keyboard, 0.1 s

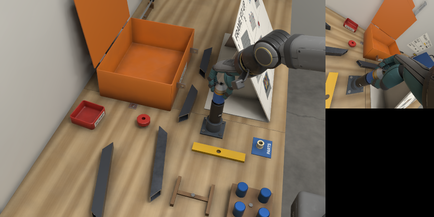R 163 603 657, 0 100 -1, -58 1 81, 24, tips 13 21 104, 21 58 105, 5 58 105. Base. Camera 1608, 2 71 70, 100 -3 0

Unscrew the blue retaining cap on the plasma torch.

> f1 q8 x15
